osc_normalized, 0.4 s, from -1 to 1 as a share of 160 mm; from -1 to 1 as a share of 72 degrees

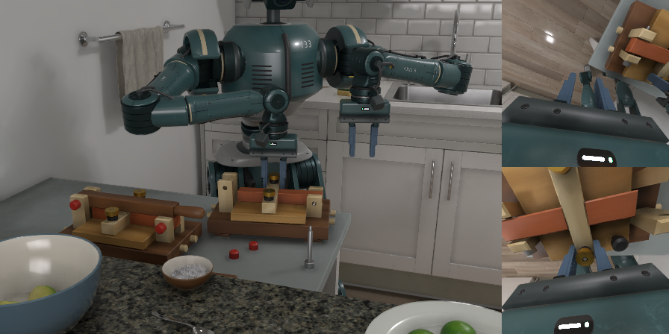R 332 -96 84, 0 1 -100, -40 -92 -1, 30. L 399 100 168, 1 0 -100, -37 -93 0, 35. Base. Camera 1537 -494 543, -91 26 -31, 27 96 -1

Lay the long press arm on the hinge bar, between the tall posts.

[-0.002, -0.006, 0.000, 0.000, 0.000, 0.002, 0.19, 0.000, 0.000, 0.000, 0.000, 0.000, 0.000, 0.36, 0.000, 0.000, 0.000]
